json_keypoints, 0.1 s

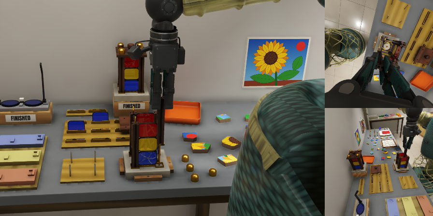R 522 196 1006, -1 0 -100, 100 -3 -1, 16. Base. Camera -481 383 1426, 90 -17 -40, -17 -98 3
{"arm": {"points": [522.9, 195.9, 1125.8, 504.0, 196.5, 1005.9, 540.1, 195.3, 1005.6]}, "base": [0.0, 0.0, 0.000]}

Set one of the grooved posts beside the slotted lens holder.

{"arm": {"points": [523.1, 195.8, 1161.6, 508.0, 196.2, 1041.7, 536.5, 195.3, 1041.5]}, "base": [0.1, 0.0, 0.000]}
